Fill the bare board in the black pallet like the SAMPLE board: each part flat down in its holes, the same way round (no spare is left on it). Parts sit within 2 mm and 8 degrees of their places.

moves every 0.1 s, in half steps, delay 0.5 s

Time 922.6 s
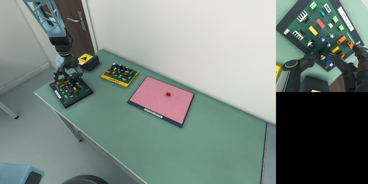C549 R398655414490599501401490505017t500479676i530595676m500519678r470595676e430499342

R500508500
R500500500
hold
hold
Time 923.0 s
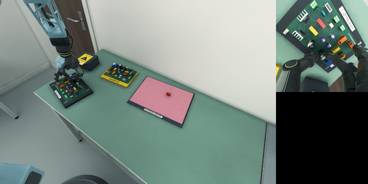C549 R398656413490599501401490504016t500479676i530595676m500519678r470595676e430500342

hold
hold
hold
R499500498499500498500
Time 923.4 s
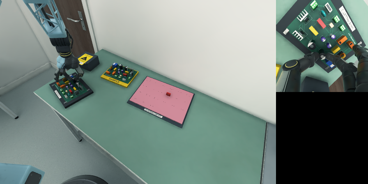C549 R398656414490599501401490504016t500479676i530595676m500519678r470595676e430500342

R499500498497500495500
R500502500497502495500
R500504500
R502504499499500498500
R500502500
hold
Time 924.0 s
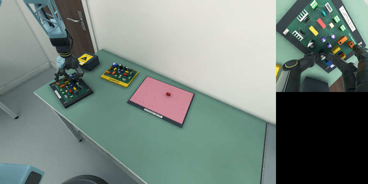C549 R398656413490600501401490504016t500479676i530595676m500519678r470595676e430500342

hold
Rt500506498m500490496
Rt500502499m500496498
Rt500499500m500501500
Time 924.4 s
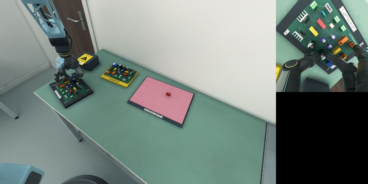C549 R398657413493600499400493505016t500479676i530595676m500519678r470595676e427500343

hold
Rt500499500
R500498500t500499500m500501500
R500490500t500498500m500502500
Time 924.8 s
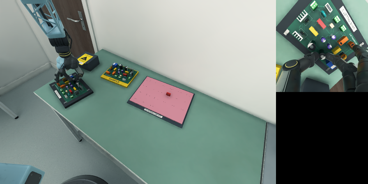C549 R398657413493600499400493505017t500479676i530595676m500519678r470595676e427500343

R500474500t500493500i500507497m500506500r500507497
R500446493t500491500i500518490m500509500r500517491
R501424480t500489500i500520488m500511500r500522486
R503410453t500488500i500518488m500511500r500519487
R500408426t500490500i500513491m500509500r500513490
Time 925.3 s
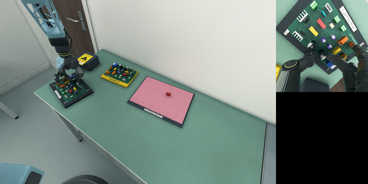C549 R398657413493600499400493505020t500478676i530595676m500521678r470595676e427500343

R500412405i500509493r500508493
R498420398i500505496r500505496
R501442413
R501466435i500502498
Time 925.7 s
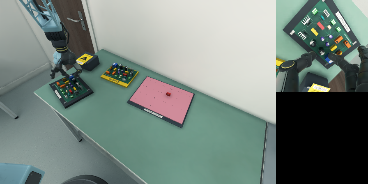C549 R398646412493600499400493505037t500469676i530609668m500529678r470609669e427493337

R500486464
R500496486
Ri500503497
hold
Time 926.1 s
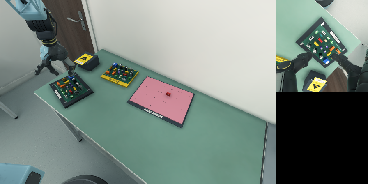C549 R398627393493600500400493505055t500460676i530623659m500538678r470623658e426475317

hold
hold
hold
hold
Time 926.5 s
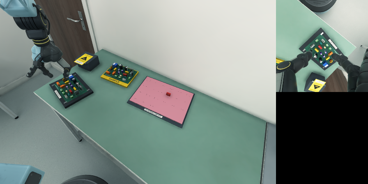C549 R398622383493600500400493505055t500460676i530622659m500538678r470625657e425469308

hold
hold
hold
hold
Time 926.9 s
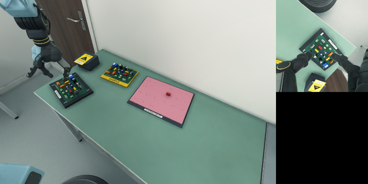C549 R398623383493600499400493505055t500460676i530622659m500538678r470625657e425469309

hold
hold
hold
hold
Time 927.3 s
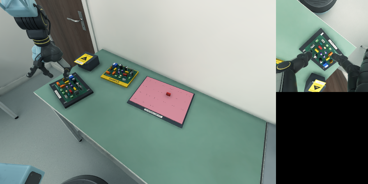C549 R398623383493600499400493505055t500460676i530622659m500538678r470625657e425469309

hold
hold
hold
hold
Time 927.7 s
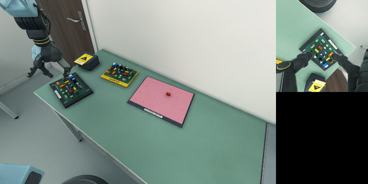C549 R398623383493600499400493505055t500460676i530622659m500538678r470625657e425469309

done
